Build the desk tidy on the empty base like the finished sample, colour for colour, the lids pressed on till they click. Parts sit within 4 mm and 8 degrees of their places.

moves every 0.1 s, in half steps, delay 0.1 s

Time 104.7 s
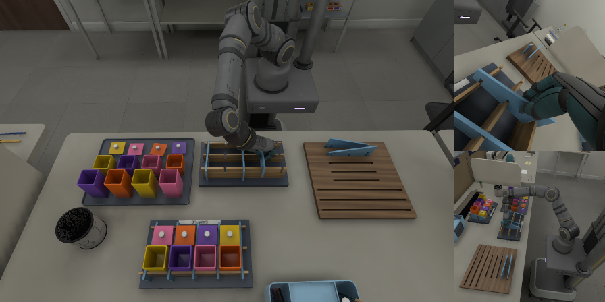C557 R525653345506600501600494500000t513535604i521546605m506546605e510588415

R500512500
R500512500
R500512500
R500514500
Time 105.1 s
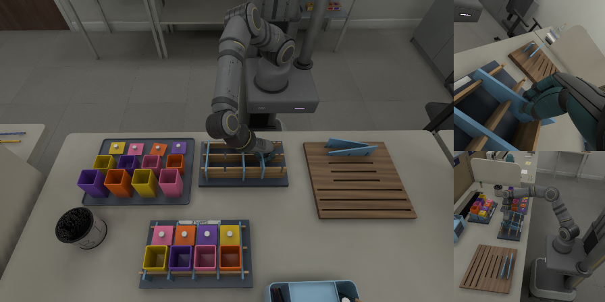C557 R525655345506600501600494500000t513535604i521546605m506546605e509589415

R500514500
R500514500
R500512500
hold
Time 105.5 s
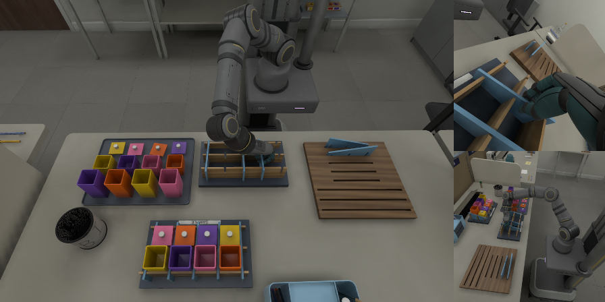C557 R525658345506600501600494500000t513535604i521546605m506546605e509590415

hold
hold
Rt503525487i496487494m499488493
Rt500503499i500499499m500499499
Rt500499500i501501500m499501500
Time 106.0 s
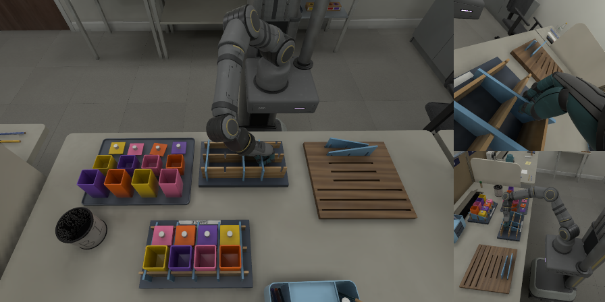C557 R525658345506600501600494500000t513534604i519546605m507546605e509590415

Rt500499500i501501500m499501500
Rt500499500i500502500m499501500
Rt500498500i500502500m500502500
Rt500492500i500507500m500508500
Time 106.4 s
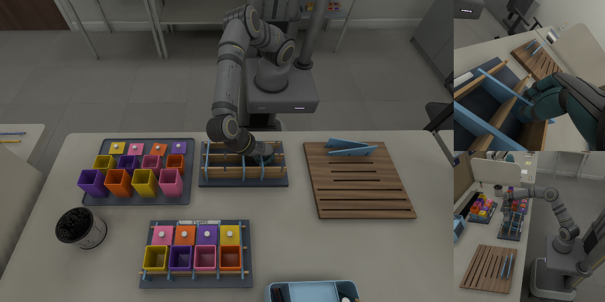C557 R525658345506600501600494500004t513532605i521548605m506548605e509590415

Rm500507500
Ri499503500m499504500
Rt499498500m499500500
R500488497
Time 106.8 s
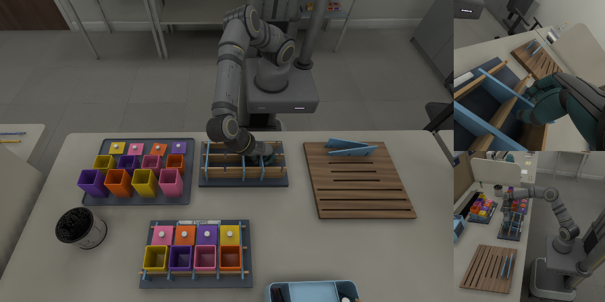C557 R525658345506600501600494500017t513525605i520554605m505554605e509590415

R502464499500504500500m500499500
R511444498498512501500
R530438498500524503500
R556446491501538502500
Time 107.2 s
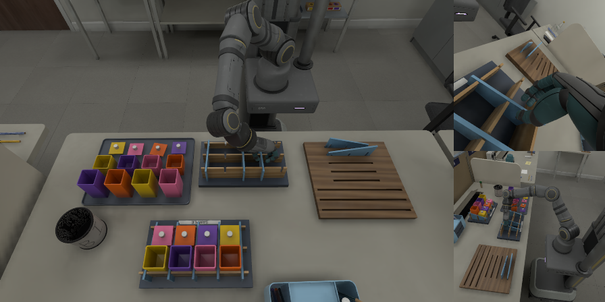C557 R527651345505600500600495494016t512524605i520553605m505554605e511586417

R585460478501548502500
R608474474501556502500
R620486479501560502500
R625494488501562502500
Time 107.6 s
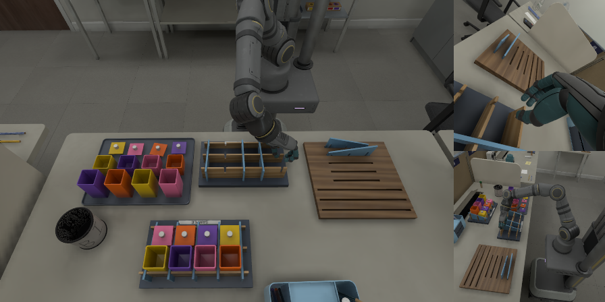C557 R544645341504600500593496463016t512524605i520553605m505554605e520577422

R626498498501564502500
R624500505501564502500
R621498513501564502500
R619500520501564502500
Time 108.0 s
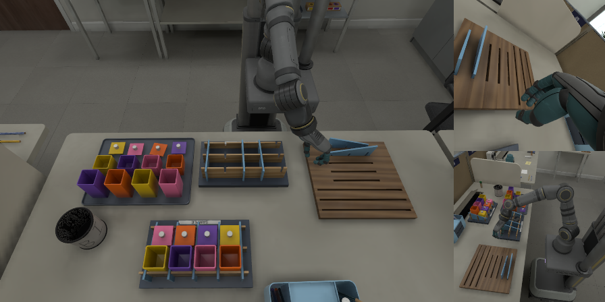C557 R563645341503600500575498434016t512524605i520553605m505554605e531571427

R619500529501564502500
R614500536500562503500
R606498542500558503500
R599496546500556500500
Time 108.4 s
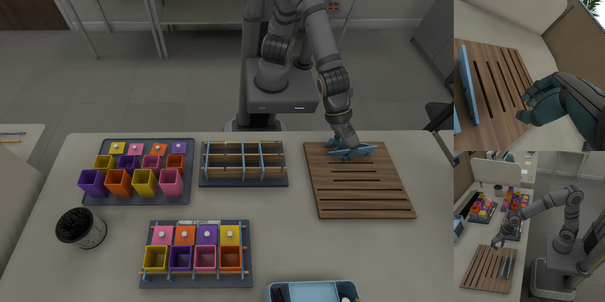C557 R585646347500600500542500409016t512524605i520553605m505554605e546566436

R596498551500556500500
R593502551500556500500
R576504537498546501500
R555510523497536500500
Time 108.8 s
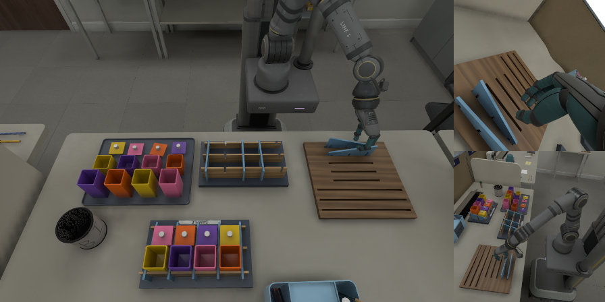C557 R602646356500600501512501401016t512524605i520553605m505554605e551567437

R531514510500524500500
R517514504500516500500
R506510500
hold
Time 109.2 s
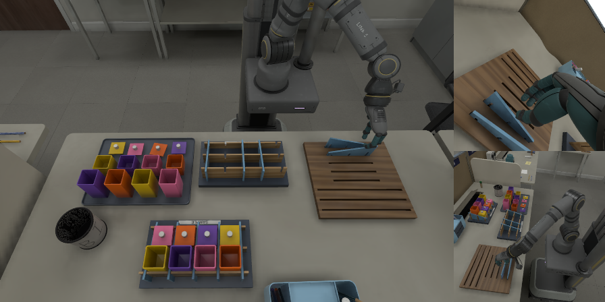C557 R606648357500600500500500400016t512524605i520553605m505554605e553568434

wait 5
R497500500
hold
hold
hold
R499516498
R499534498
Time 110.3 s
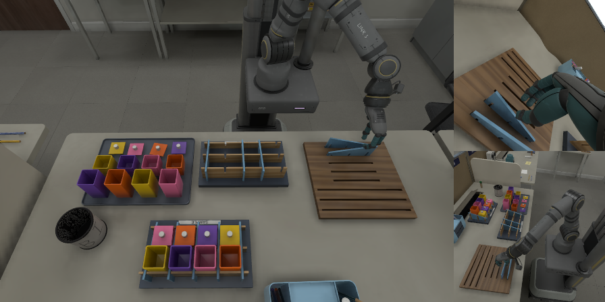C557 R606649357500600500500500400016t512524605i520553605m505554605e554568434

R499550498
R500554500e517508480
R500548500
R500538500
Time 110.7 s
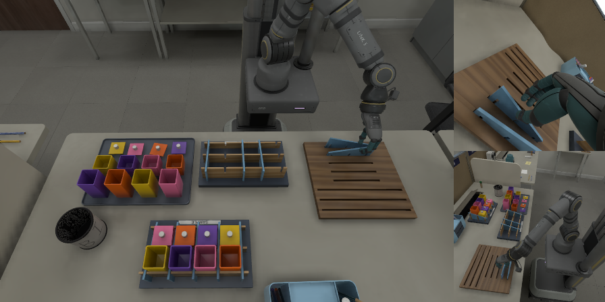C557 R606657357500600500500500400016t512524605i520553605m505554605e556569430

R497524500
hold
hold
hold
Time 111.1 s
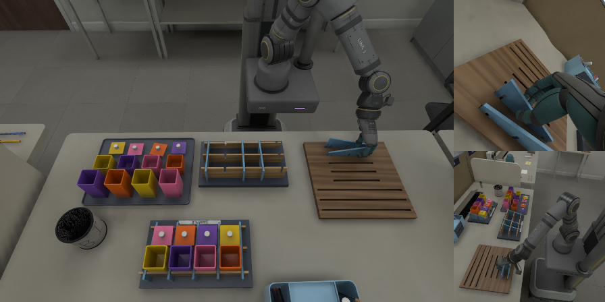C557 R606661357500600500500500400016t512524605i520553605m505554605e557570429

Rt500504500i500497500m500497500
Rt500506500i500495500m500495500
Rt500506500i500495500m500495500
Rt500506500i500494500m500495500
Rt500506500i500494500m500495500
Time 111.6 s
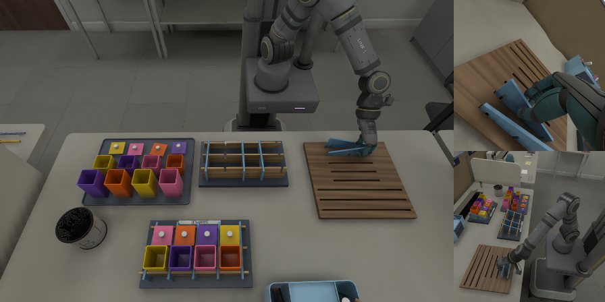C557 R606661357500600500500500400006t513530605i520549606m505549605e557570429

Rt500506500i500494500m500494500
Rt501509497i499495498m500496498
Rt503526487i497487494m499489493
Rt506540473i495481488m498482487
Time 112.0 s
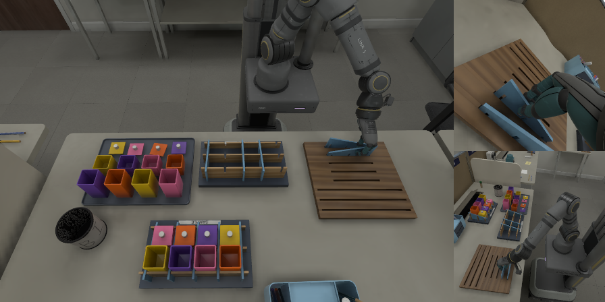C557 R606661357500600500500500400001t513532605i520545606m505546606e557570429

Rt508542469i494478487m498480486
R499494498t507541470
R499472498
R493446498500502500500
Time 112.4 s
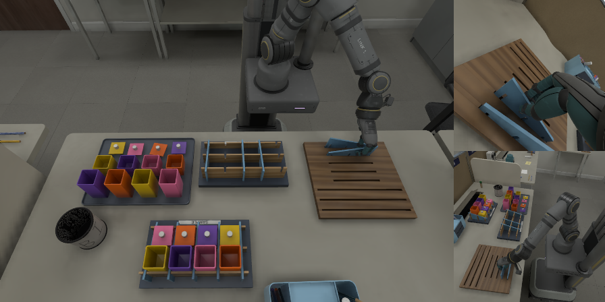C557 R606661357500600500500500400000t512535604i520545605m505545605e557570429

R470434497500508500500
R447434494500514500500
R421448489500524500500
R409462490498532501500
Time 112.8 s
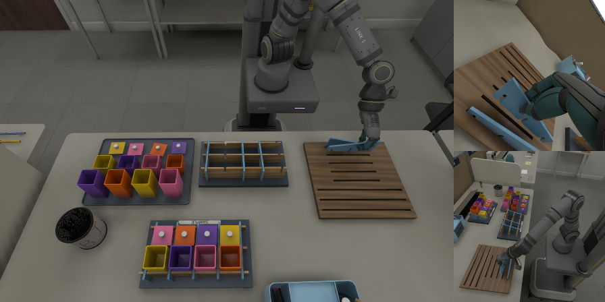C557 R601650357500600500495500400000t512535604i520545605m505545605e553567436

R400476489500540503500
R396482488500546503500
R395486486498548504500
R395486486497548503500
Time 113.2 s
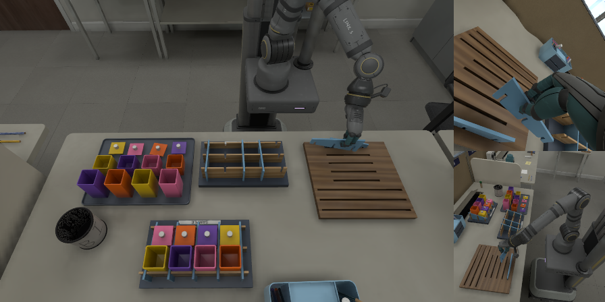C557 R583645355499600500471499404000t512535604i520545605m505545605e550566441

R396486488497548503500
R396486488498548504500
R396486488500548503500
R395486486500548503500
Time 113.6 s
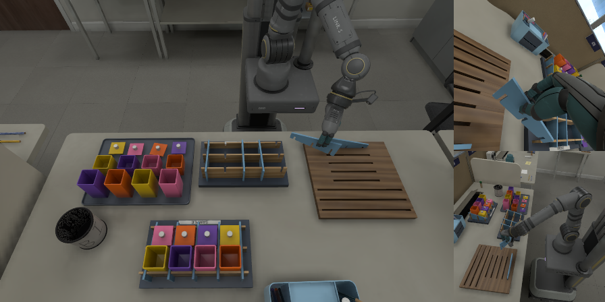C557 R567643353498600499448498415000t512535604i520545605m505545605e549565442

R395486486498546501500
R395486486498546504500
R395488486498548504500
R397488486498548504500
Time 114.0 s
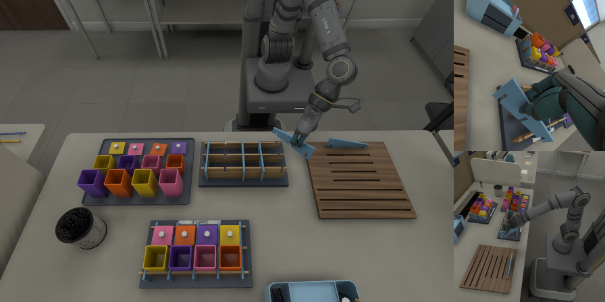C557 R547641351496600499423496436000t512535604i520545605m505545605e547566439

R395488486498548504500
R396486488497546503500
R395486486497548503500
R396486488497548503500
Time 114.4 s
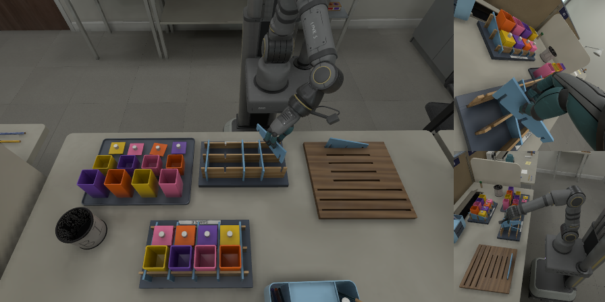C557 R528639349494600500408494460000t512535604i520545605m505545605e546567434

R395486486500546503500
R395488486500544503500
R395492486500538503500
R399498488498530501500
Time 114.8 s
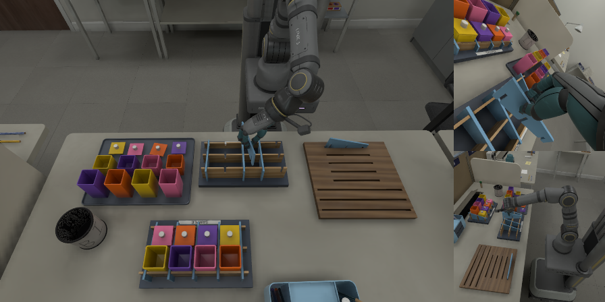C557 R510636346493600501401493488000t512535604i520545605m505545605e543570426

R421510492498518501500
R448518495
R473522497
R490520498
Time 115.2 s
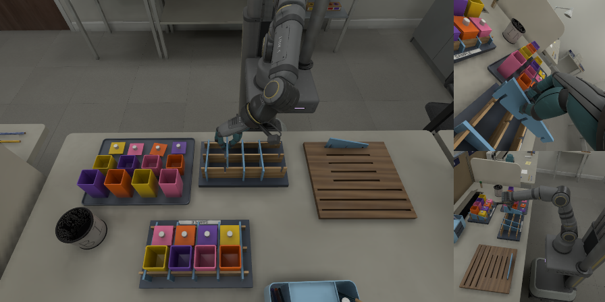C557 R497638345493600501400493498000t512535604i520545605m505545605e540572422

hold
hold
hold
hold
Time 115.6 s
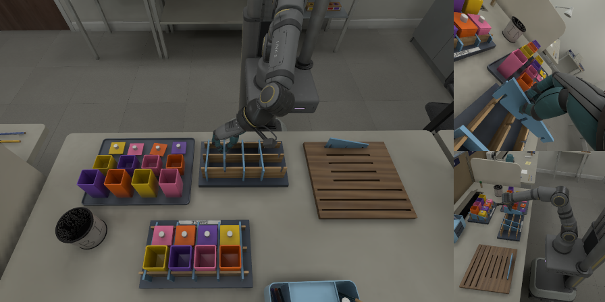C557 R497640345492600501400492498000t512535604i520545605m505545605e540572421

hold
R499500498
R500504500500502500500
R500510500
R500514500499502498500t508539472i494477487m498479486
R500514500499502498500
R500514500
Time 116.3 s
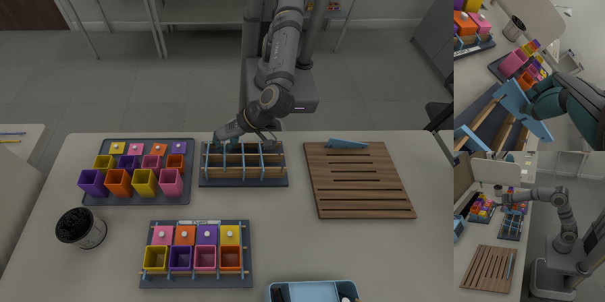C557 R497642345492600501400492499000t512535604i520545605m505545605e540572421

R500514500
R500514500
R497512500
R499512498
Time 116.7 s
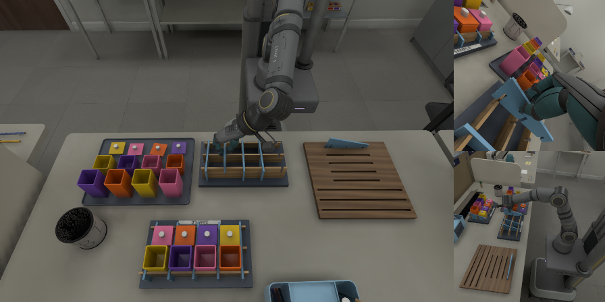C557 R497645345493600501400493500000t513535604i521545605m505545605e540573420

R499514498
R500514500
R498514501
R498514501
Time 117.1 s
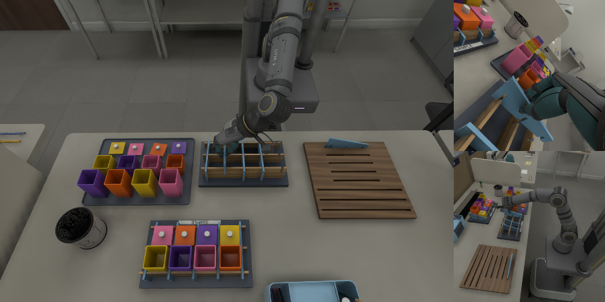C557 R497647345493600500400493500000t513535604i521545605m505545605e540573419

R500514500
R500514500
R499514498
R499514498
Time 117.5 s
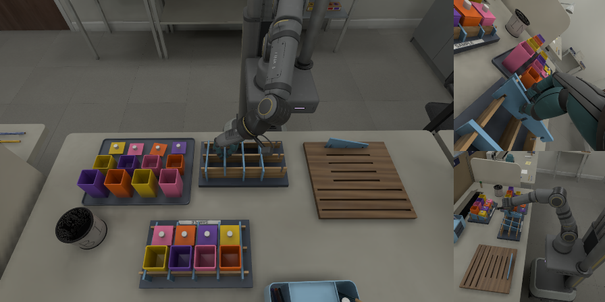C557 R497649345493600501400493500000t513535604i521545605m505545605e540574418

R499512498
R500512500
R498514501
R500516500
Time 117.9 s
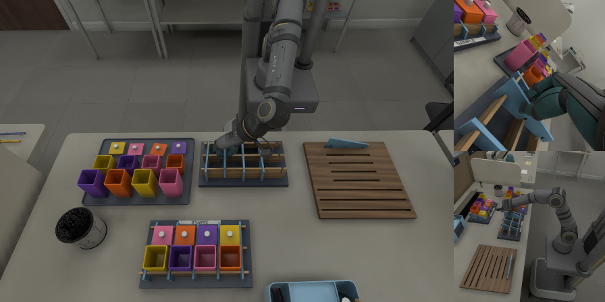C557 R497652345493600501400493500000t513535604i521545605m505545605e540574417

R499516498
R500514500
R498514501
R498514501
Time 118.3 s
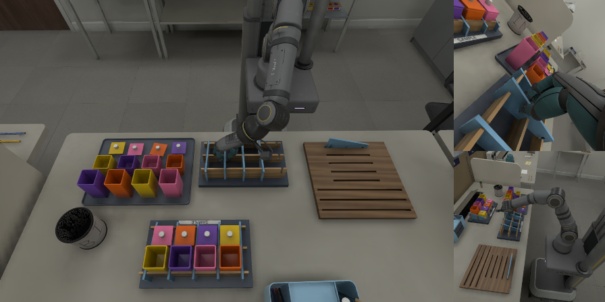C557 R497654345493600501400493500000t513535604i521545605m505545605e540575416

R499514498
R499514498
R499514498
R500512500
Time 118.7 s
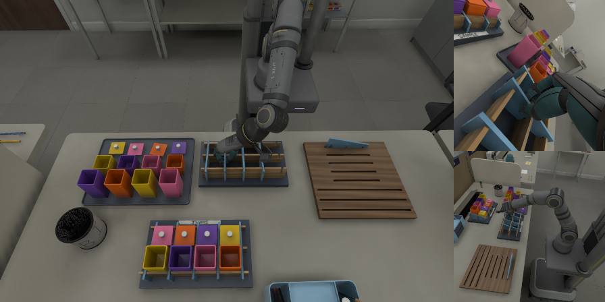C557 R497657345493600501400493500000t513535604i521545605m505545605e540575415

R500510500
hold
R499502498
hold
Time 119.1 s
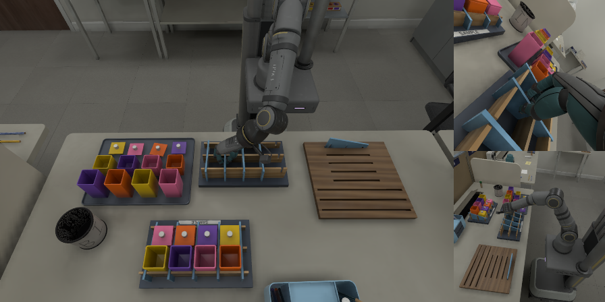C557 R497658345493600501400493500000t513534604i520545605m505545605e540576415

hold
R499500498
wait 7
Rt505533480i495481490m498483489
Rt502514494i498492497m499493496
Rt500499500i501500500m500501500
Ri501501500m500501500
R500500500t500499500i500502500m500502500
Rt500499500i500502500m500502500
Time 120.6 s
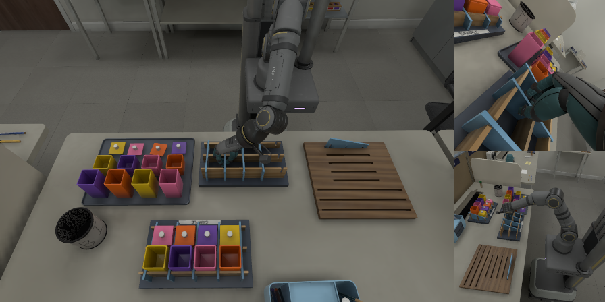C557 R497658345493600501400493500003t512532605i521547606m505547605e540576415

Rt501495500i500505500m500505500
Rt501492500i499507500m500507500
Rt500494500i499505500m500504500
Rt500497500m500502500
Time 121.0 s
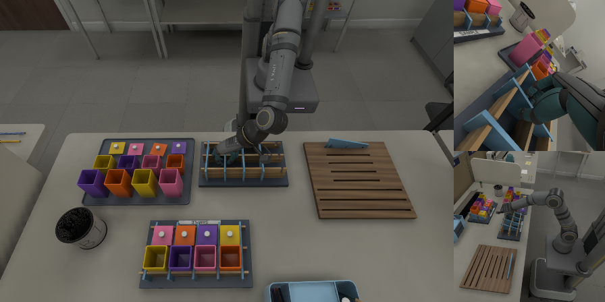C557 R497658345493600501400493500015t513525605i520553606m505553605e540576415

R500498500
R499476498
R500450500
R510428502500490500500
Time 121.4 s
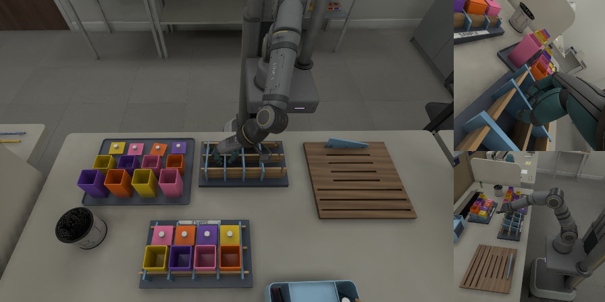C557 R497655345493600501400493500016t513525605i520554606m505554605e540575416

R527420506500480500500
R557432514502464499500
R588452518502454499500
R612476524503448497500
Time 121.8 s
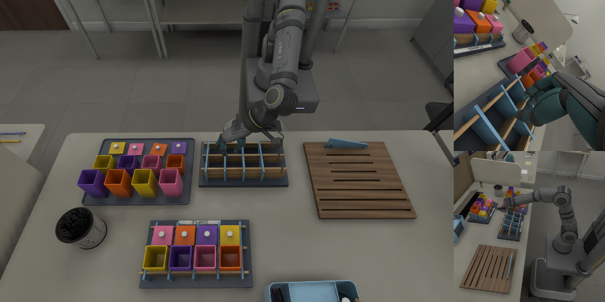C557 R505643347493600499402493482016t513525605i520554606m505554605e543569427

R623492525503446497500
R627502527503444497500
R629504528502442496500
R629504528502444496500
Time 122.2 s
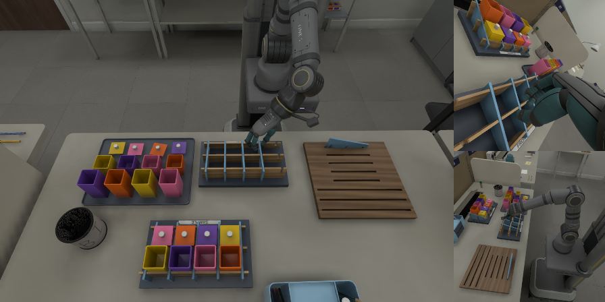C557 R524642351494600499411494454016t513525605i520554606m505554605e545566436

R627504527503444497500
R627506527503444497500
R627506527503442497500
R629504528505442496500
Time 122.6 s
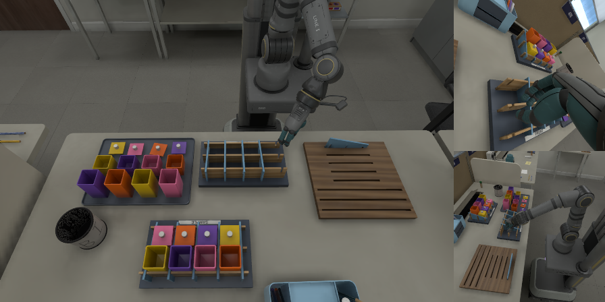C557 R550643356496600498435496424016t513525605i520554606m505554605e547565447

R627504527505444496500
R627504527502444496500
R627506527502444496500
R627506527502444496500
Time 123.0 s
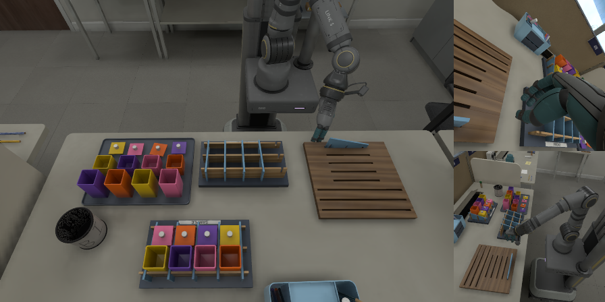C557 R573644361498600499465498406016t513525605i520554606m505554605e548565450

R624508526503444497500
R601512521503454497500
R573516516503464497500
R542518508502478496500
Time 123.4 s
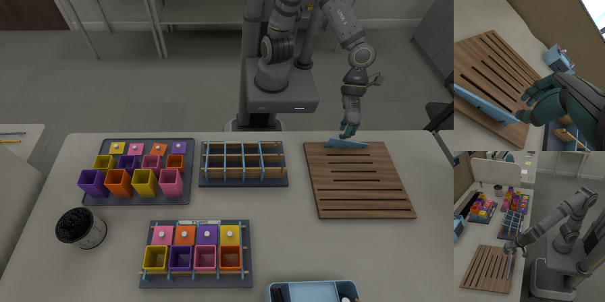C557 R591646365499600500493500400016t513525605i520554606m505554605e549565448

R522516504500486497500
R508512501
R502506499500496500500
hold
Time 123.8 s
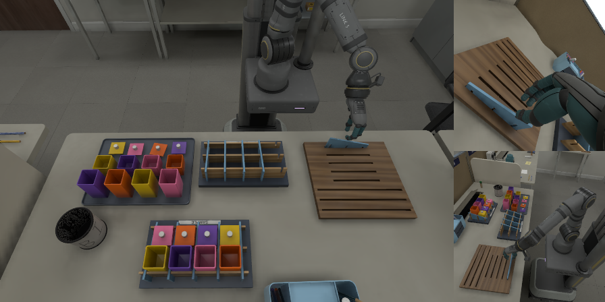C557 R595648365500600500500500400016t513525605i520554606m505554605e549565447

hold
hold
R497516500
R499534498
R500550500
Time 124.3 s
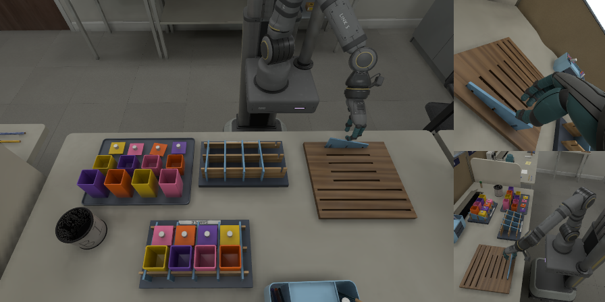C557 R595649365500600500500500400016t513525605i520554606m505554605e550565446

R500556500
R500550500
R497540500
R497522500
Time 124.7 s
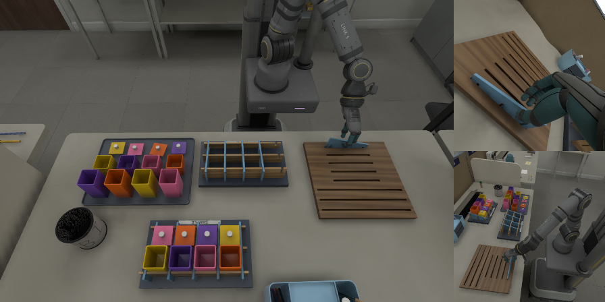C557 R595659365500600500500500400016t513525605i520554606m505554605e552566440

hold
R500502500
hold
hold
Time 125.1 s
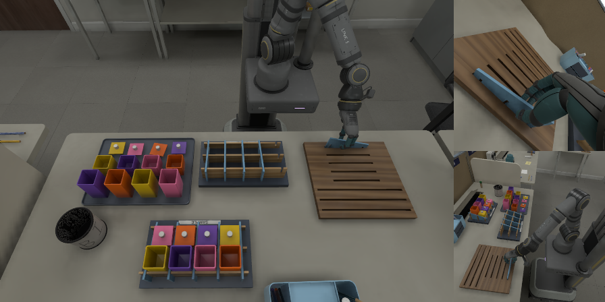C557 R595661365500600500500500400016t513525605i520554606m505554605e552566439

Rt500504500i500496500m500497500
Rt500506500i500494500m500495500
Rt500506500i500493500m500495500
Rt500505500i500493500m500495500
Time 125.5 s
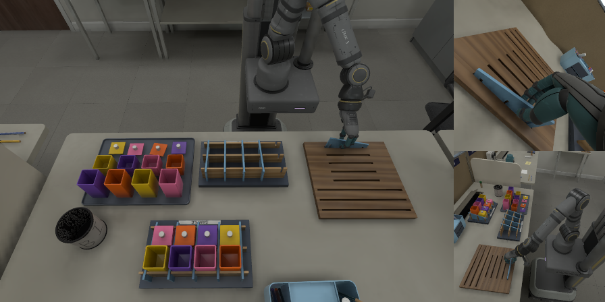C557 R595661366500600500500500400007t513529605i520549606m505550605e552566439

Rt500505500i500493500m500495500
Rt500505500i500495499m500495500
Rt500502499m500499499
Rt502520491i497490495m499493495
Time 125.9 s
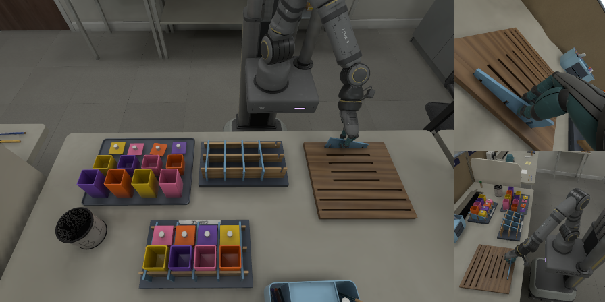C557 R595661366500600500500500400002t513530606i521544606m505545606e552566439

Rt505536479i495484492m498486491
Rt507544468i493479488m498482488
R499496498i493478487
R496480498t507542470i493476486m497481488
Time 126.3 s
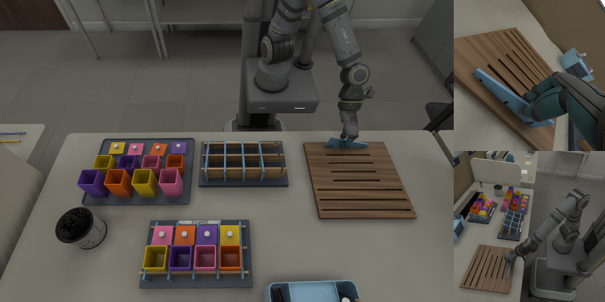C557 R595661365500600500500500400000t513533604i520544606m506544604e552566439

R495462497500498500500
R488452495499492498500
R479452492499484498500
R468460488502474499500
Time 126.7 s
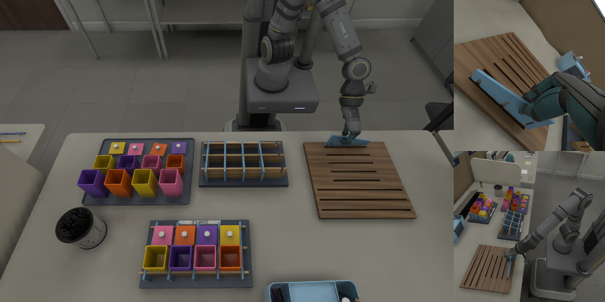C557 R594655365500600499503499400000t513533604i520544606m505544604e551565443

R461466486502466499500
R453472483499460498500
R450474483499456498500
R447478480499454498500
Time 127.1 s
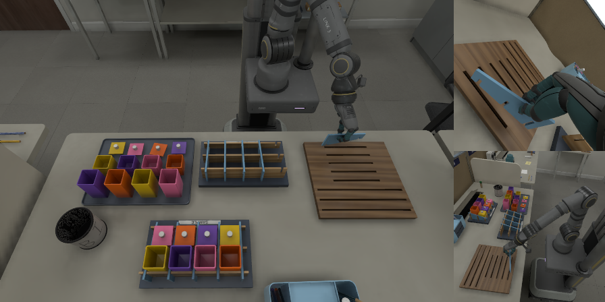C557 R586649362501600500526499403000t513533604i520544606m505544604e547565450

R449482478499454498500
R449486478496454498500
R449486481496452498500
R447486480496452498500
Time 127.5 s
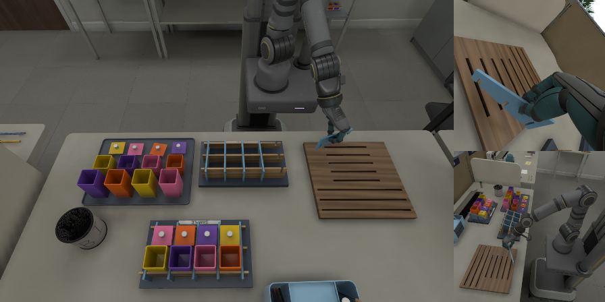C557 R577646359502600499551498414000t513533604i520544606m505544604e544565449

R449486478497452497500
R449486478497452497500
R449486478497454497500
R447486480497454500500
